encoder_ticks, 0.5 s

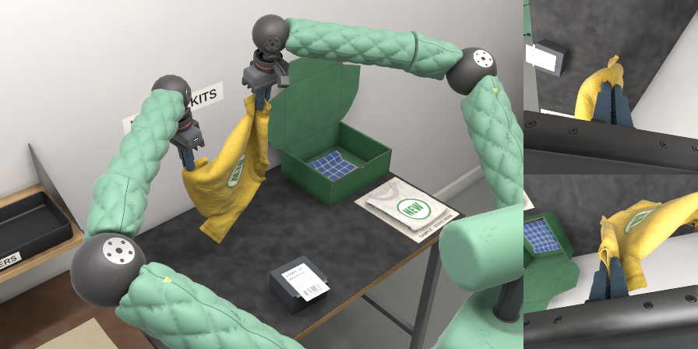R joints 125 28 -98 85 109 -95 55, 823 -72 486, 20 -1 -98, -2 100 -2, 3. L joints 126 35 -110 87 122 -87 -37, 834 152 395, 2 -13 -99, 100 10 1, 3. Torso joints 553. Base. Camera -199 735 1223, 63 -50 -59, -63 -78 -2
3470,2366,931,3013,3292,966,2671,3,3478,2443,793,3032,3439,1062,1625,3,553,0,0,2048

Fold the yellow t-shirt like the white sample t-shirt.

3470,2368,931,3014,3291,966,2671,0,3479,2443,793,3033,3438,1062,1627,0,553,0,0,2048
